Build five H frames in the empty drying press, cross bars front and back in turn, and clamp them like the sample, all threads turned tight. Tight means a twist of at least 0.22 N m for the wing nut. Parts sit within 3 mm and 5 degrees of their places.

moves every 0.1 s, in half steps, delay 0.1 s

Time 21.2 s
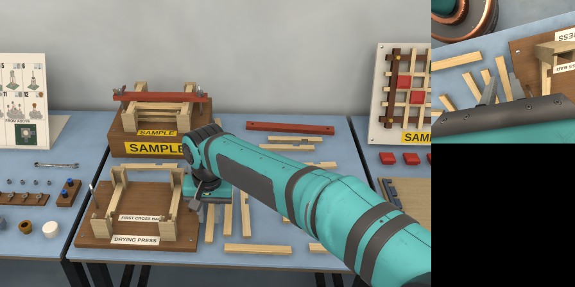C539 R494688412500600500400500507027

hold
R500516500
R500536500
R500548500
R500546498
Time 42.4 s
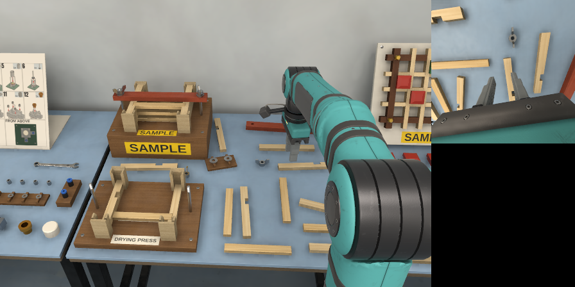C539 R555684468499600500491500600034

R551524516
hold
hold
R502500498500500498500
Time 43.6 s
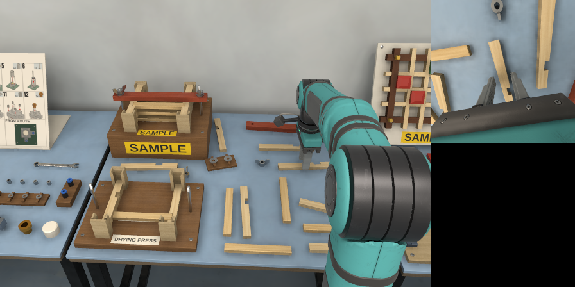C539 R563696471500600500498500600034

R500512498
hold
hold
hold
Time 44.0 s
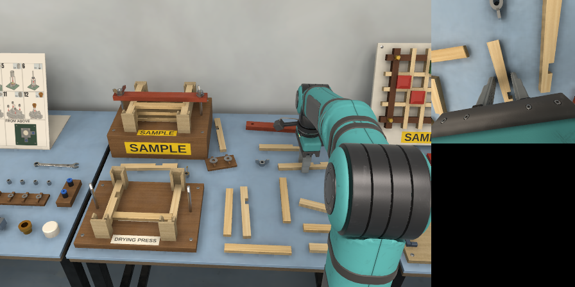C539 R563698471500600500498500600034

hold
hold
R498498498
R496496498
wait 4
R500498498500500500477
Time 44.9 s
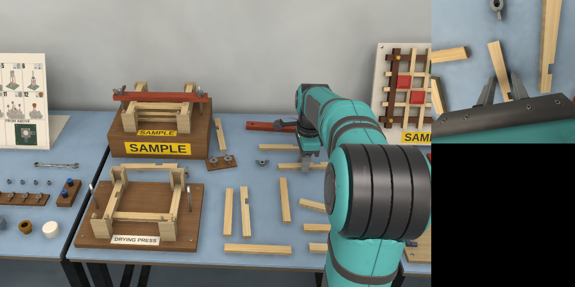C539 R563698471500600500498500600034

hold
hold
hold
R496482498500498500500
R488454494500494500500
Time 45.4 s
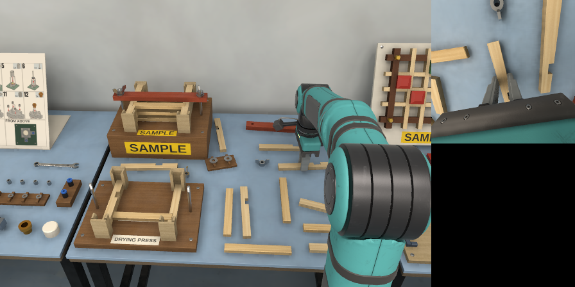C539 R563698471500600500498500600019

R464428481502484500500
R431412462502472500500
R399414445500458500500
R374420432500446500500
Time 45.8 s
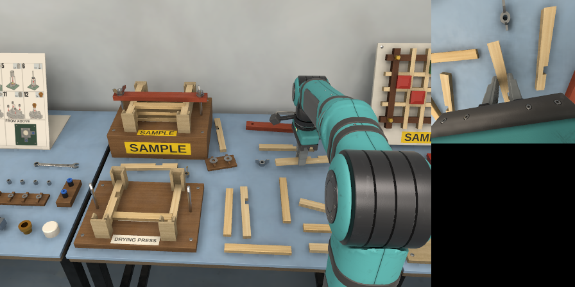C539 R559690469500600500491500600019

R362430426500436500500
R356438422500430500500
R351444420499424502500
R352448420499420502500
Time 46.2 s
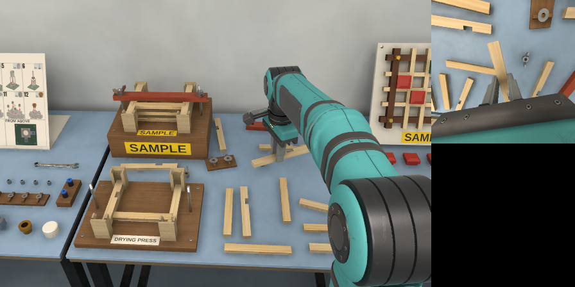C539 R538678458501600501460500592019

R350452420499418502500
R349454418499418502500
R348458418499420501500
R348462418498422501500
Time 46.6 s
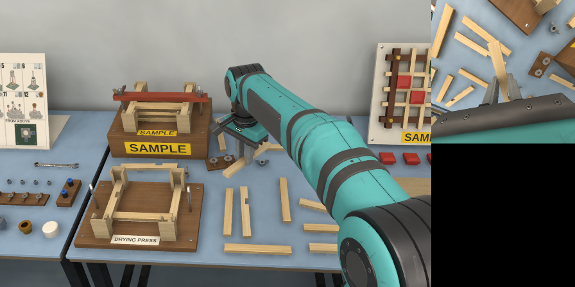C539 R515670446501600501425500566019

R347464417498426501500
R347470417498430501500
R352484422499440503500
R361504426499450503500
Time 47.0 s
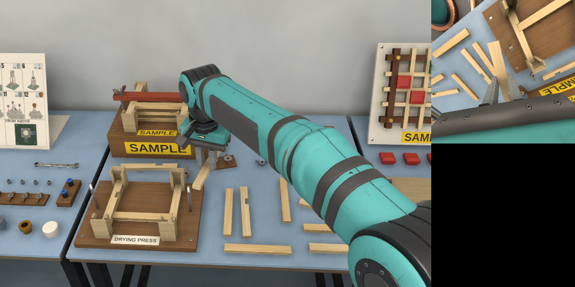C539 R490664433501600501405501530019

R393534442498464502500
R434562464
R470566483
R492548495
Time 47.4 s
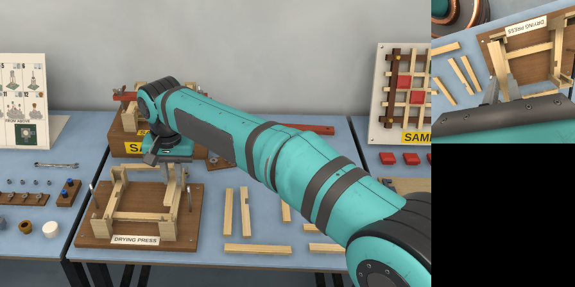C539 R472668423501600500400501507019

hold
hold
hold
hold
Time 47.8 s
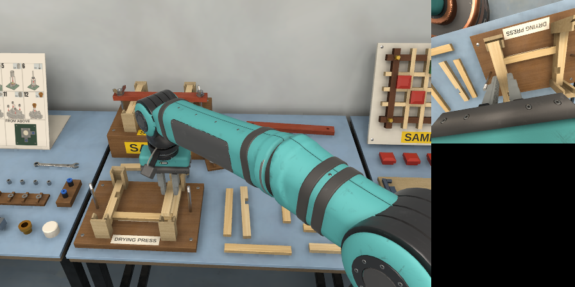C539 R471674423500600500400500506019

hold
hold
R502498498
R504498498
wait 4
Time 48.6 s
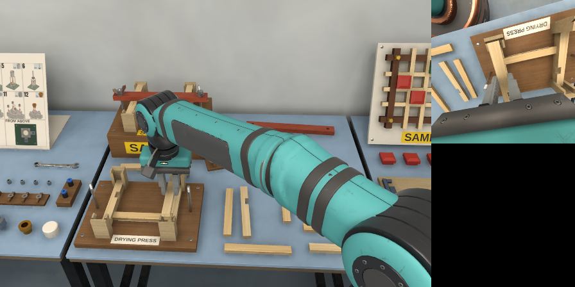C539 R471674423500600500400500506019

R502508500
R502520500
R502532500
R502538500
R502544498
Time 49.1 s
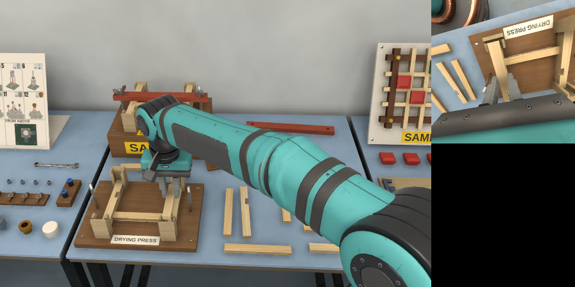C539 R471678423500600500400500506019

R502550498
R502552498
R502550498
R502542498
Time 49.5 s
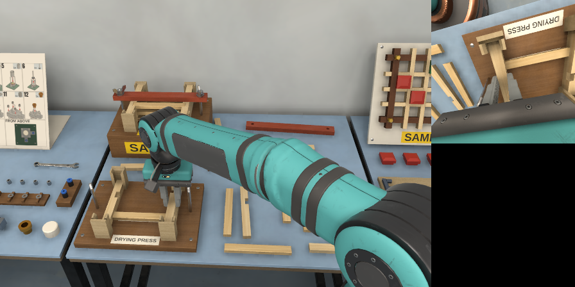C539 R471686423500600500400500506019

R502530498
hold
hold
hold
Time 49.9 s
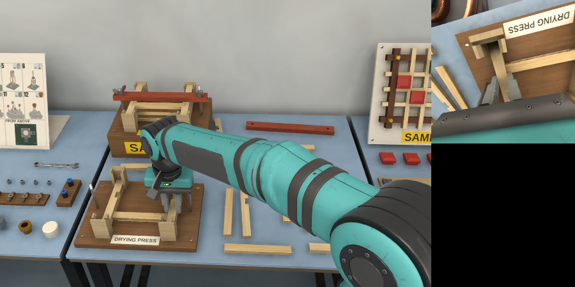C539 R471691423500600500400500506019

R502500500500500500512
hold
hold
hold
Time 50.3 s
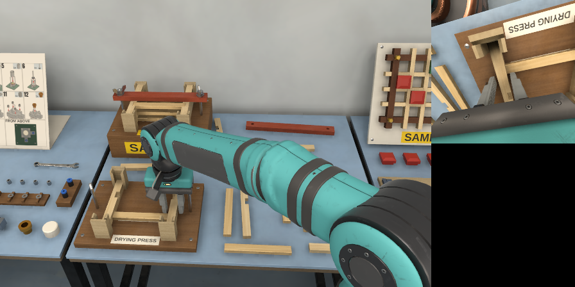C539 R471691423500600500400500506031

R502492498
R502464498
R502430498
R508388498
R520364499
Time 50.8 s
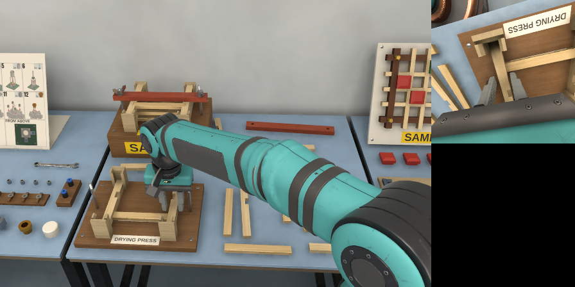C539 R471687423500600500400500506031

R552366497
R586394497500500500503
R616460495
R630528496
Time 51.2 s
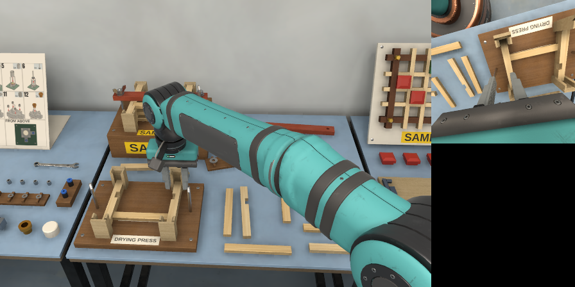C539 R477667423500600500400500506034

R626584496
R616610495
R596610496
R576596495
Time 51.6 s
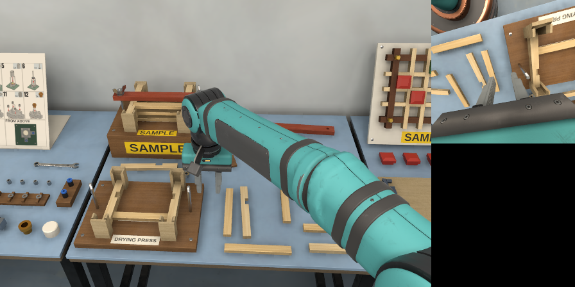C539 R496675423500600500400500506034

R548564497
R526534496
hold
hold
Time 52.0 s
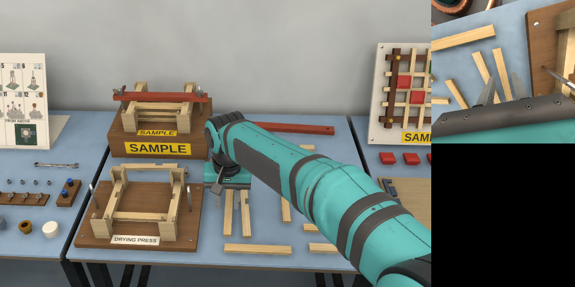C539 R506688422500600500400500506034

R500500498
hold
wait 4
R498518498
R498538498
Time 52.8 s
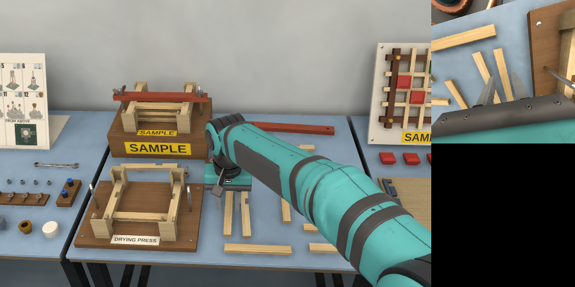C539 R506688422500600500400500506034

R500550500
R500548500
R502536498
R500524498
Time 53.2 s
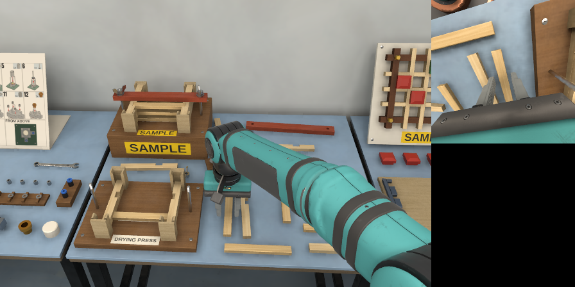C539 R506695422500600500400500506034

hold
hold
hold
hold
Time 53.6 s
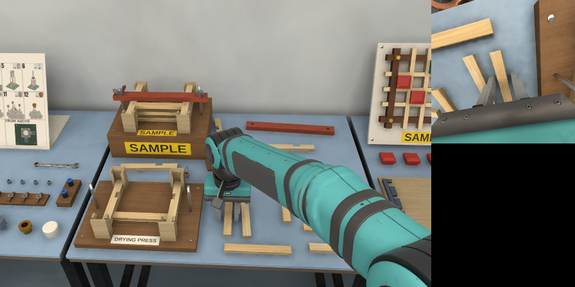C539 R506698422500600500400500506034

R502498498500500500477
hold
hold
hold
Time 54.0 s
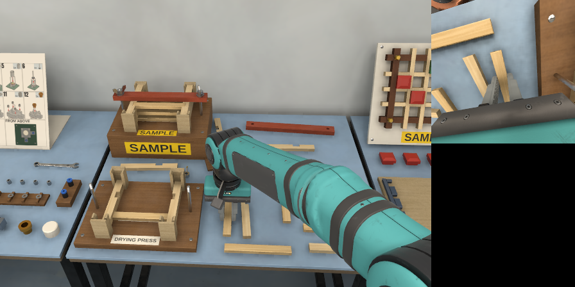C539 R506698422500600500400500506019

R500494498
R500468498500496500500
R496436500500488500500
R486398503500472500500
R472374505500454500500
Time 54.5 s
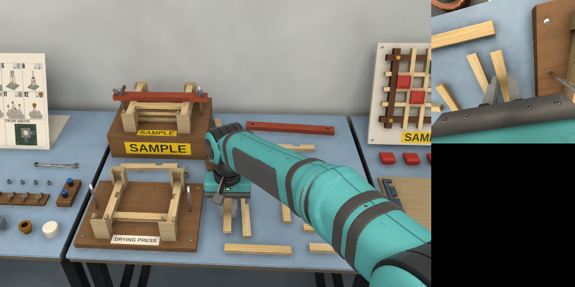C539 R506693422500600500400500503019

R450362510500434500500
R427364516500420500500
R406380522500410502500
R387402525499406502500
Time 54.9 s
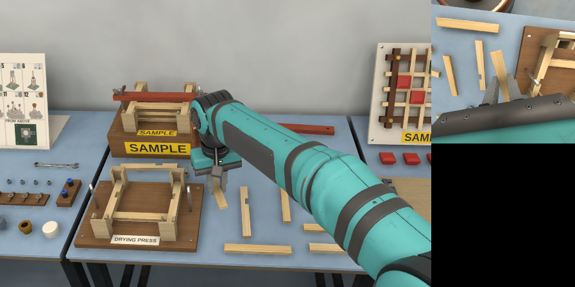C539 R498672424501600500405501468019

R374430528499402502500
R365456531500402500500
R359494533500402500500
R361532533499404501500
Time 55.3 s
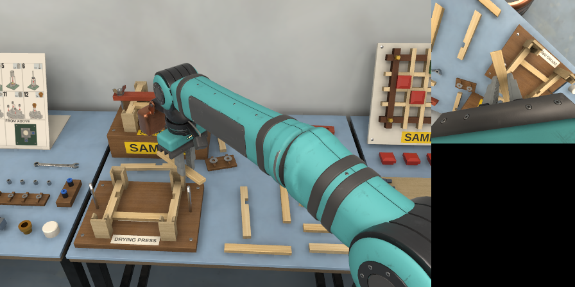C539 R478661429501600500435501424019

R379574529498410501500
R404602522498420501500
R439610514501436502500
R466602505501454502500
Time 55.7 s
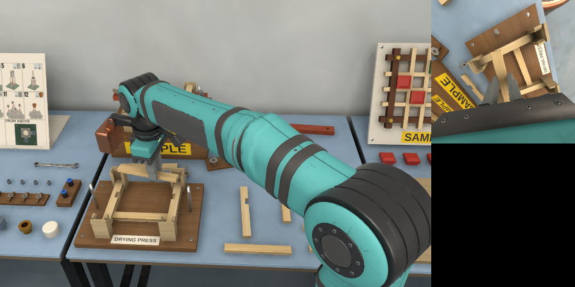C539 R459672434501600500477500403019

R486570503500472502500
hold
R500512500
R502502498
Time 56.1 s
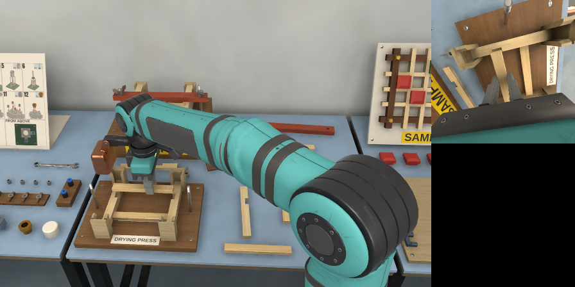C539 R456683434500600500493500400019

hold
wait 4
R504496500
hold
hold
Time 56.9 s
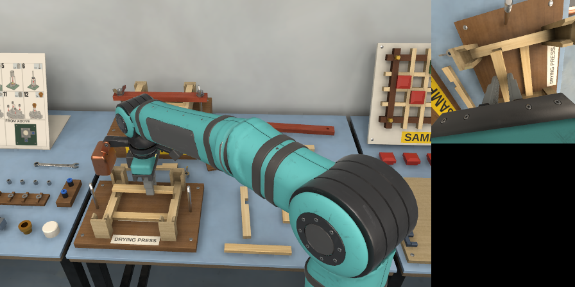C539 R456683434500600500494500400019

hold
R502498498
hold
R502506498
R502522498
R502530498
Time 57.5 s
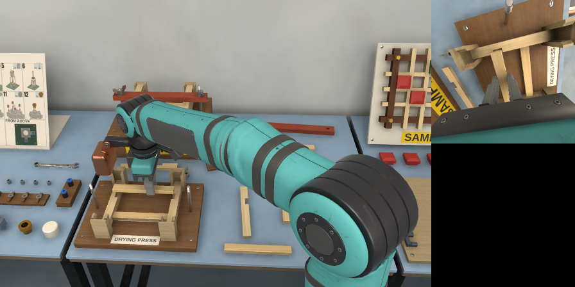C539 R457684434500600500494500400019

R502532500
R502524498
R502522498
R502516498
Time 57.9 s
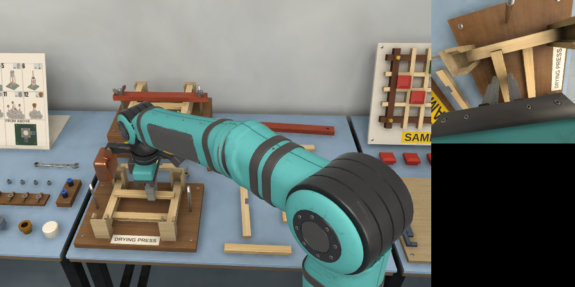C539 R457689435500600500494500400019

R504512498
hold
hold
hold
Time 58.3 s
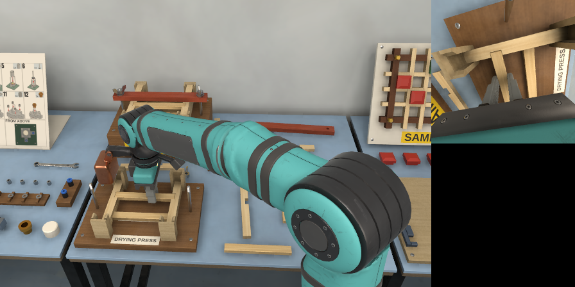C539 R457691434500600500494500400019

R502498500500500500512
hold
hold
R502498498
R502492498
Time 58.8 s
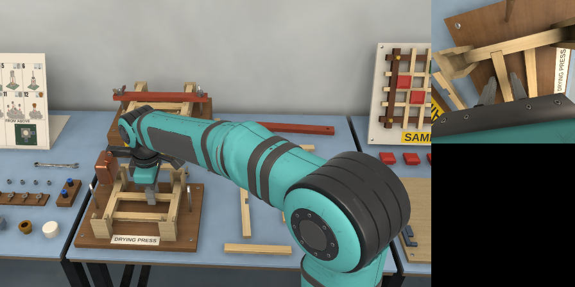C539 R457691435501600500494500400031

R502470498
R498444506502498502500
R486432537504498502500
R473438576506496502500
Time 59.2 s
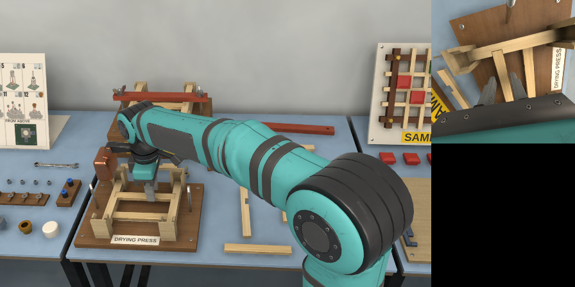C539 R457686435500600500494500400031

R458466613508496500500
R449494633508496500503
R448518637510494500500
R449530632510494500500
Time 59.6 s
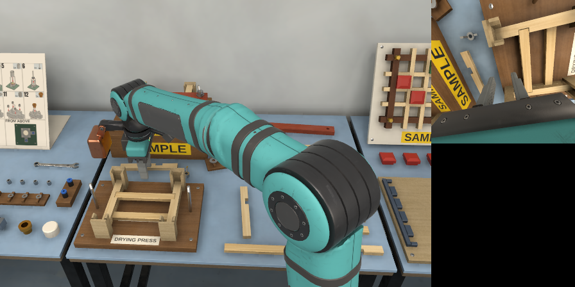C539 R450681452500600504496504400034

R458532614
R466530593506496500500
R479520560
hold
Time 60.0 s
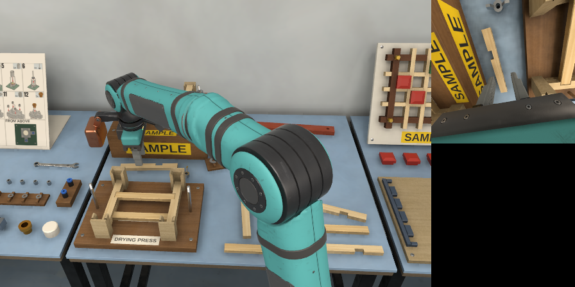C539 R443687470500600507499507400034

hold
hold
R500496500
hold
R500508498
